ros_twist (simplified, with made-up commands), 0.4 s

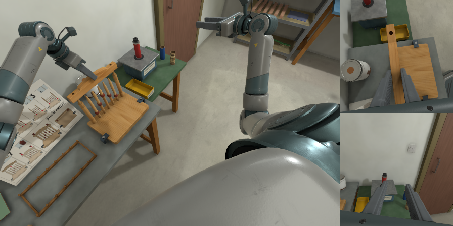R 651 -548 456, 94 16 -30, 17 -99 0, 44. L 787 -26 292, 15 -32 -94, -90 -43 0, 22. Base. Camera 117 -40 805, 48 -30 -83, -53 -85 0

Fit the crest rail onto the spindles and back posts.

right_twist: {linear: {x: 0.000, y: 0.000, z: 0.000}, angular: {x: 0.00, y: 0.00, z: 0.00}}
right_gripper: {position: 0.044}
left_twist: {linear: {x: -0.001, y: 0.000, z: -0.022}, angular: {x: 0.00, y: 0.01, z: -0.01}}
left_gripper: {position: 0.000}
cmd_vel: {linear: {x: 0.000, y: 0.000}, angular: {z: 0.000}}
